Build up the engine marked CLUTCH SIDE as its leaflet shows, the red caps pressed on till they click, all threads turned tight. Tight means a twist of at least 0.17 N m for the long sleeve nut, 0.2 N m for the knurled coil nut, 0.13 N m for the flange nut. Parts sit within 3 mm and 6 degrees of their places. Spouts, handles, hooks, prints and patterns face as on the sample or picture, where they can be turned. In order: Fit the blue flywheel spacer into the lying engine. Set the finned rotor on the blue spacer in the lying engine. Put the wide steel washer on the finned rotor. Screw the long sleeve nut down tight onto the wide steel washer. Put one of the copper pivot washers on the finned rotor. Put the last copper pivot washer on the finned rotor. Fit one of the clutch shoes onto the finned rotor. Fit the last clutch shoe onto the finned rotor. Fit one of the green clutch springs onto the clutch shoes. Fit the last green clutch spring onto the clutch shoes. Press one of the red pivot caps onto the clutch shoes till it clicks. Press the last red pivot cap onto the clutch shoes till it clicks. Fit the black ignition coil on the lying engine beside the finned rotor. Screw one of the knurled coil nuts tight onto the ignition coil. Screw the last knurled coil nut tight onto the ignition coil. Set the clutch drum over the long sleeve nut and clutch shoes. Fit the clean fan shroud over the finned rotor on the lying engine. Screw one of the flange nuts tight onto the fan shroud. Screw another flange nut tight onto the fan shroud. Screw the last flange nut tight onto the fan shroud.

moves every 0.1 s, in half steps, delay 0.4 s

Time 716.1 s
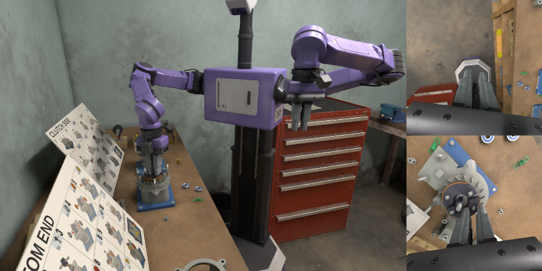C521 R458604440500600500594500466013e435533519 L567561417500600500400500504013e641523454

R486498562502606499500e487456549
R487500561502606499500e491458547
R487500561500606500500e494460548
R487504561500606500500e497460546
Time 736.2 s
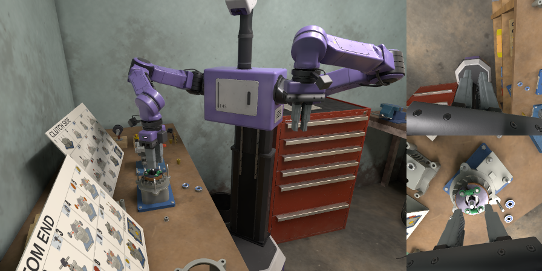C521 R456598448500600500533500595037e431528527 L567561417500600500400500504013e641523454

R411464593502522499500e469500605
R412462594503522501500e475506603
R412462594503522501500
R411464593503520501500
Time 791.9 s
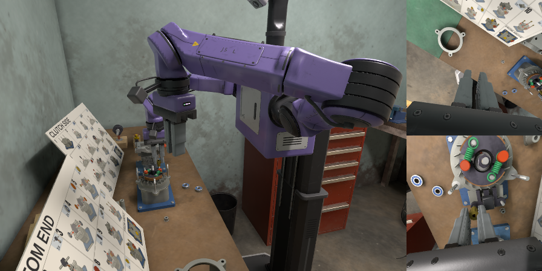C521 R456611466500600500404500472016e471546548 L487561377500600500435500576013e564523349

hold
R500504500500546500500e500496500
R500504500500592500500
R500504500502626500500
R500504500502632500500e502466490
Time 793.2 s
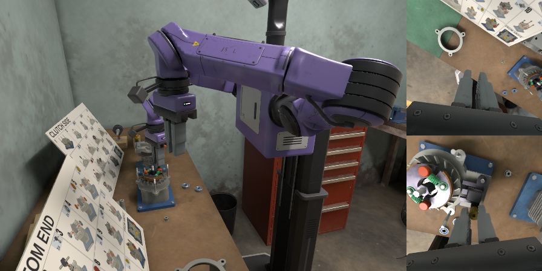C521 R456612466500600500451500587016e472535545 L487561378500600500435500576013e564523349

R500504500500636498500e513460478
R500504500500634498500
R500504500500636498500e516458473
R500504500502636500500
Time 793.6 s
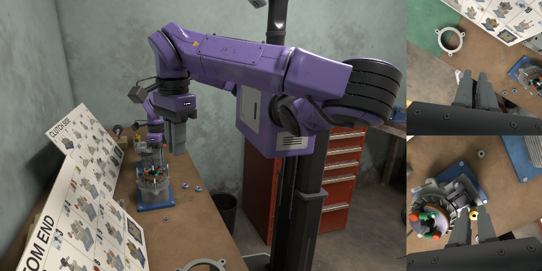C521 R456612466500600500530501595016e474527542 L487561378500600500435500576013e564523349

R500504500502636500500e521456468
R500504500500634500500
R500504500500634500500
R500504500500634500500e527458459
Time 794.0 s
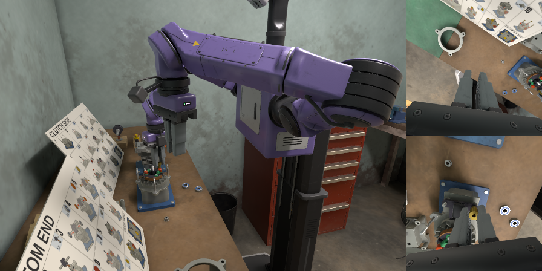C521 R456612466500600499590500543016e477519538 L487561378500600500435500576013e564523349

R500504502500636500500
R500504502500636500500
R500504500500636500500
R500504500500634498500e535470450
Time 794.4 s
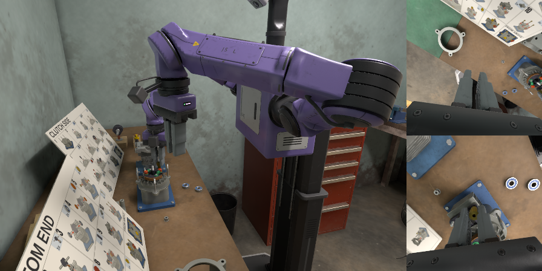C521 R456612466500600500593500464016e482511531 L487561378500600500435500576013e564523349

R500504500500634500500
R500504500500636500500
R500504500500636500500e540478447
R500502500500636500500
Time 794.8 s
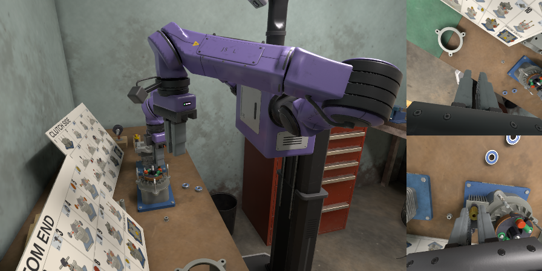C521 R456612466500600500537500407016e488504523 L487561378500600500435500576013e564523349

R500502500500634500500
R500502500500634500500e537492451
R500502500502634500500e528496463
R500502502502628500500e520498472
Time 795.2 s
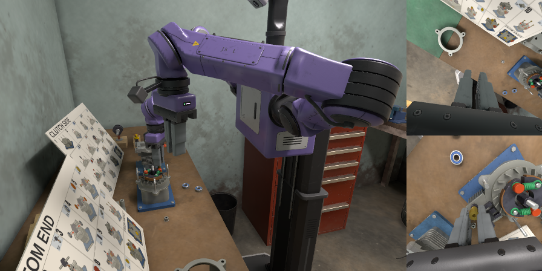C521 R456612466500600500458500409016e495500514 L487561378500600500435500576013e564523349

R500502502500590500500
hold
hold
R500502500500502500500
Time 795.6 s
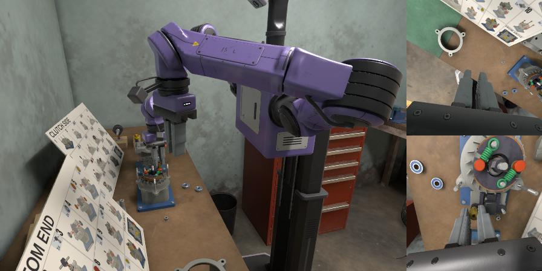C521 R456612466500600500405500469016e500499507 L487561377500600500435500576013e564523349

hold
hold
R500502500500498500510
hold
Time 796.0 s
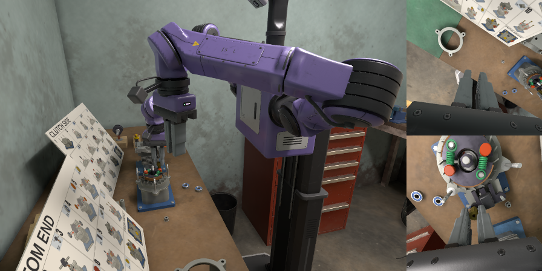C521 R456612466500600500400500498016e501499506 L487561377500600500435500576013e564523348

hold
hold
R500500502500494500500
R500500502500456500500
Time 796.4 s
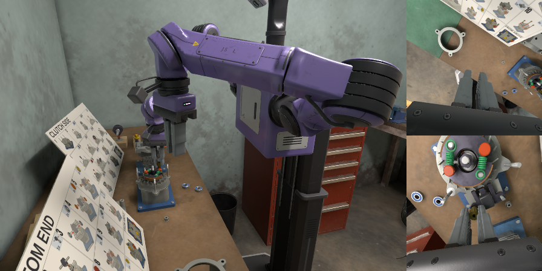C521 R456612466500600500400500498020e501499506 L487561378500600500435500576013e564523348

R500500500500414500500
R500500500500384500500e464508546
R500500500500374500500
R500500500500372500500
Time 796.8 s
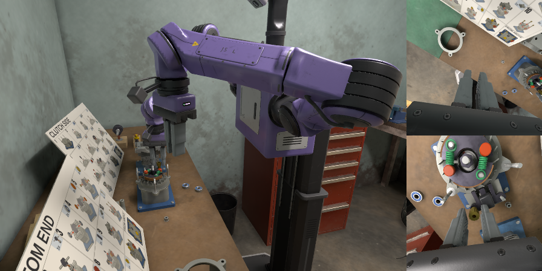C521 R456612466500600500400500497026e501499506 L487561377500600500435500576013e564523348

R500500500500372500500e461520551
R500500500500372500500
R500500500500374500500
R500500502500374500500e461530551
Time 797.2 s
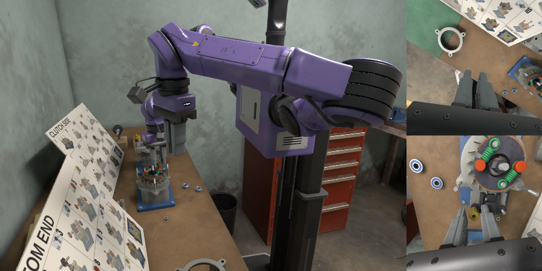C521 R456613466500600500419500441026e496500513 L487561377500600500435500576013e564523348

R500500500500372500500
R500500500500372500500
R500500500500372500500e466540544
R500500500500372500500
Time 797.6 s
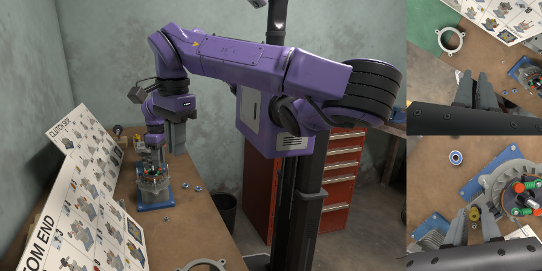C521 R456612466500600500485500401026e489504521 L487561377500600500435500576013e564523349

R500500500500372500500
R500500500500372500500e474544535
R500498500500374500500
R500498500500374500500e477548534
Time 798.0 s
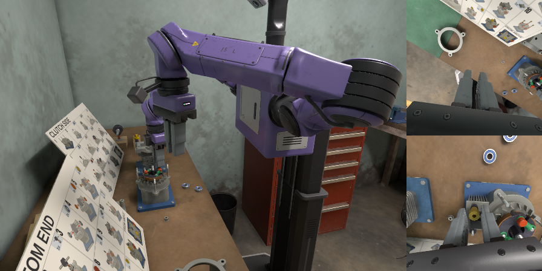C521 R456612466500600500567500426026e481512532 L487561377500600500435500576013e564523348

R500500500500372500500
R500500500500372500500
R500500500500372500500e485544523
R500500500500372500500
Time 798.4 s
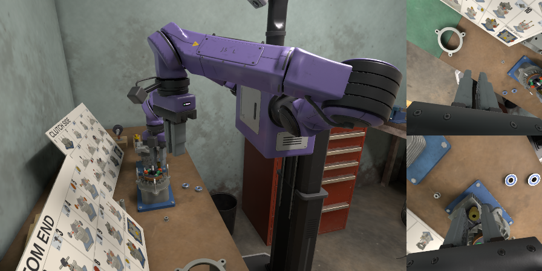C521 R456612466500600500600500494026e477519538 L487561378500600500435500576013e564523349

R502500500500372500500
R500500502500372500500e490542520
R500500500500372500500
R500500500500372500500e490546516
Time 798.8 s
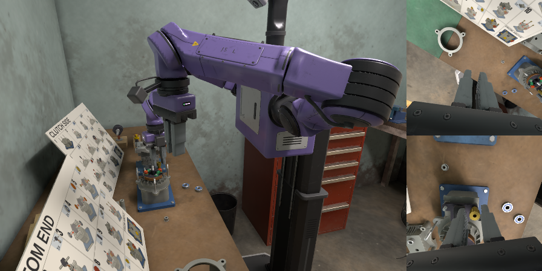C521 R456612466500600500575500566026e474527542 L487561378500600500435500576013e564523349

R500500500500372500500
R502500500500372500500
R500500500500372500500e496540511
R502500500500372500500
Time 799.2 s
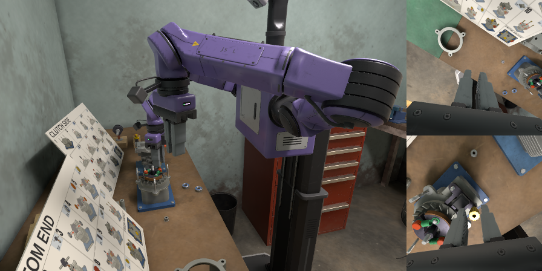C521 R456612466500600500506500600026e472534545 L487561378500600500435500576013e564523349

R500500500500372500500
R500500500500372500500e498536510
R500500500500378500500
R500500500500416500500
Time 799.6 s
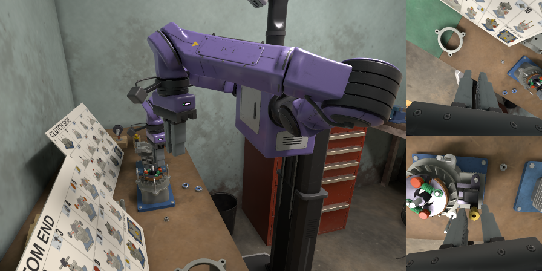C521 R456612466500600500434500575026e471541547 L487561377500600500435500576013e564523349

R500500500500458500500
hold
hold
hold
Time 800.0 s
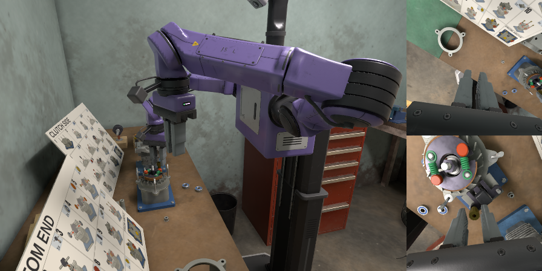C521 R456612466500600500400500508026e471547548 L487561378500600500435500576013e564523349

R500500500500500500474
hold
hold
hold
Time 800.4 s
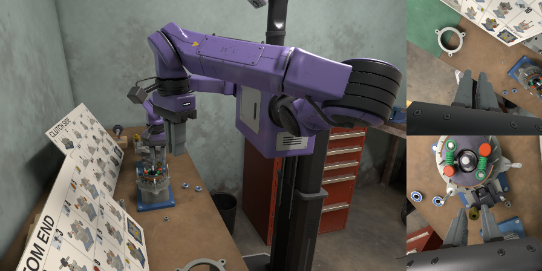C521 R456612466500600500400500498026e471547548 L487561377500600500435500576013e564523349

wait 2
R500500500500544500500e500496500
R500500500500588500500
R500500500500620500500
R500500500500626500500e503466496
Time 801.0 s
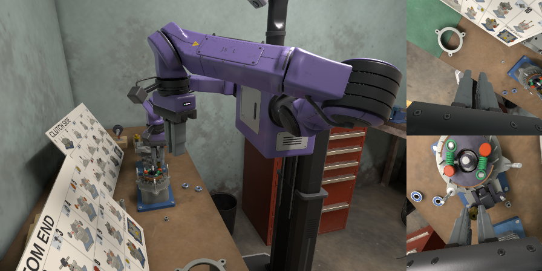C521 R456612466500600500400500498016e471547548 L487561378500600500435500576013e564523349

R500500500500628500500
R500500500500628500500
R500500500500628500500e506460493
R500500500500628500500
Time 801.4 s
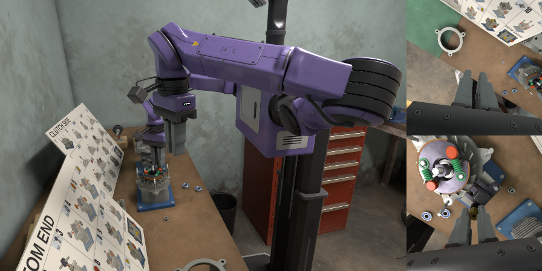C521 R456612466500600500417500555016e471542547 L487561378500600500435500576013e564523348

R500500500500628500500e506464489
R500500500500628500500
R500500500500628500500e509462488
R500500500500628500500
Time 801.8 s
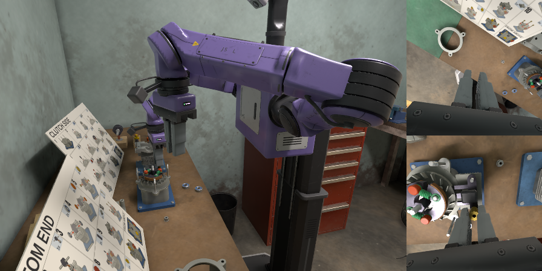C521 R456612466500600500480500598016e472536545 L487561378500600500435500576013e564523349

R500500500500628500500
R500500500500630500500e513458478
R500500500500630500500
R500500500500628500500
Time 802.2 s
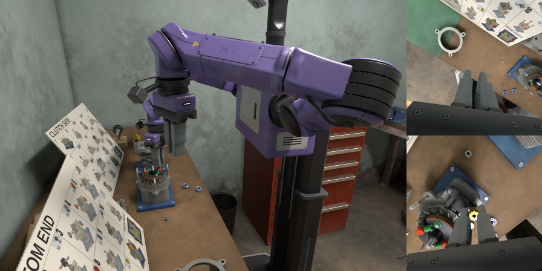C521 R456612466500600500555500584016e474529543 L487561378500600500435500576013e564523349

R500500500500628500500e518458471
R500500500502628500500
R500500500502628500500e521460468
R500500500500628500500
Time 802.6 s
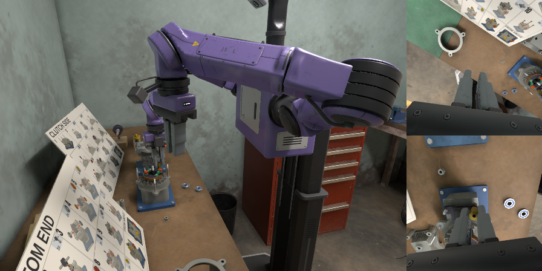C521 R456612466500600500598500520016e476521539 L487561378500600500435500576013e564523349

R500500500500628500500
R500500500500628500500e529460459
R500500500500628500500
R500500500500628500500
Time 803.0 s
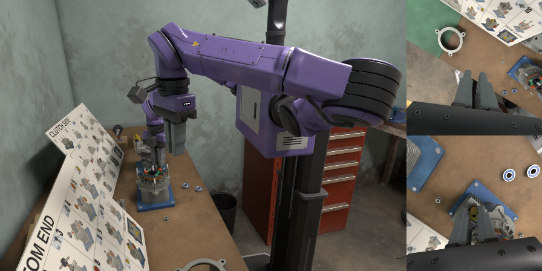C521 R456612466500600500583500445016e480513533 L487561378500600500435500576013e564523349

R500500500500628500500e536468454
R500500500502628500500
R500500500502628500500
R500500502502628500500e537478451
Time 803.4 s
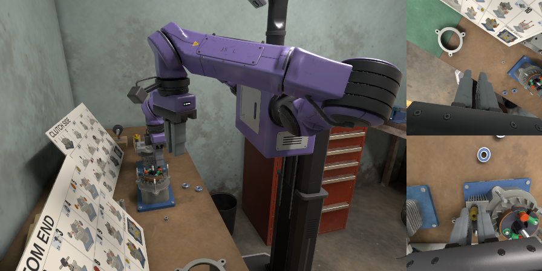C521 R456612466500600500520500402016e486506526 L487561378500600500435500576013e564523348

R500500502502628502500
R500500502502628500500
R500500502502628500500
R500500502500620500500e536492454
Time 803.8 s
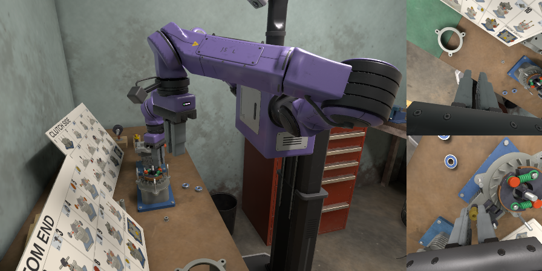C521 R456612466501600500453500412016e491502519 L487561378500600500435500576013e564523349

R500500502502584502500
hold
hold
hold
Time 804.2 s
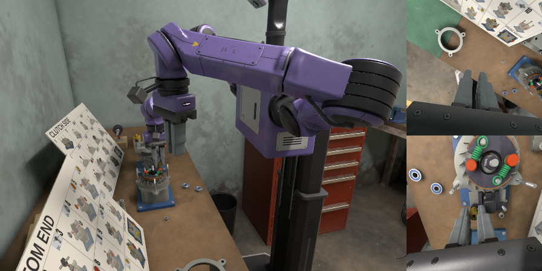C521 R456612466501600500402500480016e499499509 L487561377500600500435500576013e564523349

R500500502500500500500
R500500502500500500510
hold
R500500500500492500500
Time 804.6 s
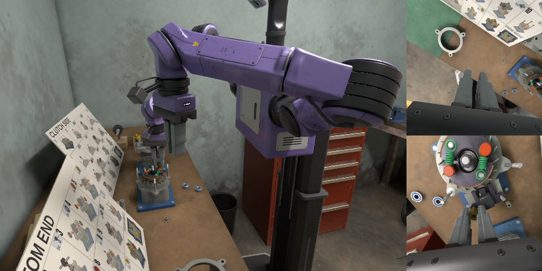C521 R456612466500600500400500498016e501499506 L487561377500600500435500576013e564523349

R500500500500456500500
R500500498500414500500
R500500500500384500500e462510547
R500500500500374500500
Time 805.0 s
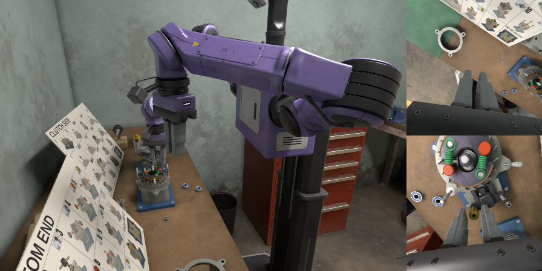C521 R456613466500600500400500497026e501499507 L487561378500600500435500576013e564523349

R500500502500372500500
R500500500500372500500
R500500500500372500500e458524553
R500500498500372500500
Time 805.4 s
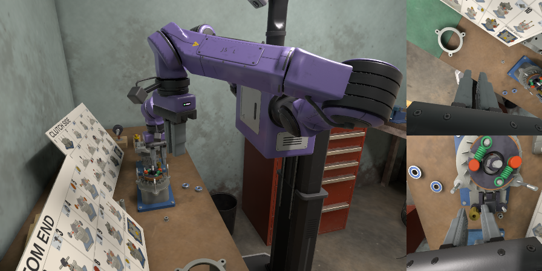C521 R456613466500600500419500441026e495500513 L487561377500600500435500576013e564523349

R500500500500372500500
R500500502500372498500e463536549
R500500502500372498500
R500500500500374500500
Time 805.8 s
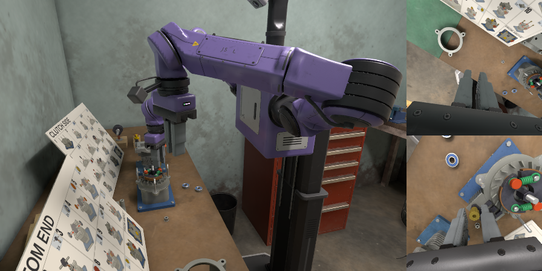C521 R456613466500600500485500401026e488504522 L487561377500600500435500576013e564523349

R500500500500374500500e469540541
R500500500500372500500
R500500500500372500500e471548539
R500500500500372500500
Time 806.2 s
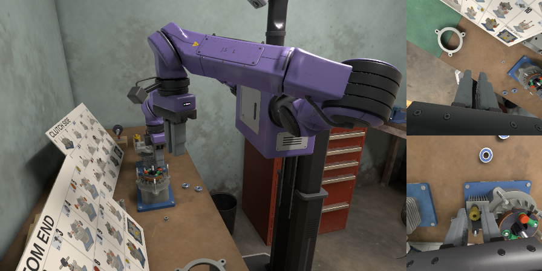C521 R456613466500600500559500419026e482510530 L487561378500600500435500576013e564523349

R500500500500372500500
R500500500500372500500e482544529
R500500500500372500500
R500500500500372500500e484546525
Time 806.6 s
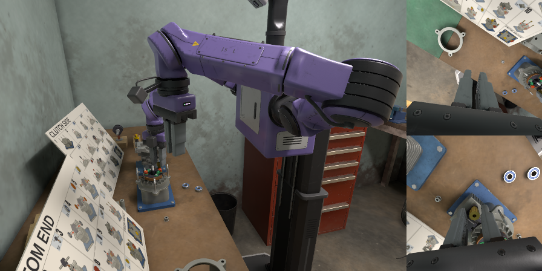C521 R456613466500600500599500485026e477518537 L487561378500600500435500576013e564523348

R500500500500372500500
R500500500500372500500e488544520
R500500500500372500500
R502500500500372500500e490544516
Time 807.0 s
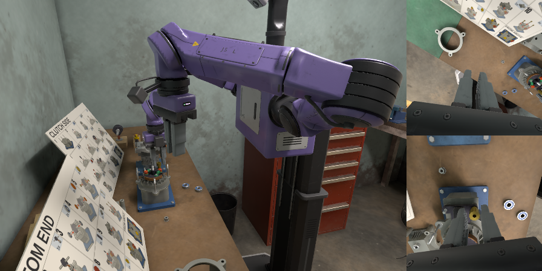C521 R456612466500600500581500559026e474525541 L487561377500600500435500576013e564523349

R500500500500372500500
R502500500500372500500
R500500500500372500500e494542511
R500500500500372500500
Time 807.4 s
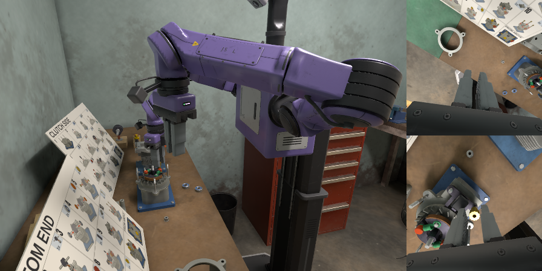C521 R456612466500600500515500599026e472533544 L487561378500600500435500576013e564523349

R500500500500372500500
R500500500500372500500e498540512
R502500500500372498500
R500500502500380498500
